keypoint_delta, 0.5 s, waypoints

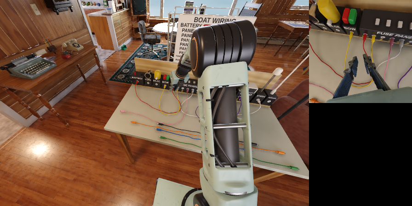R 134 514 641, -8 92 39, 98 0 20, 22. Base. Camera 637, 0 72 70, 100 0 0

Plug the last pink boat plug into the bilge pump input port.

R378505457459498457438499498 B500500500
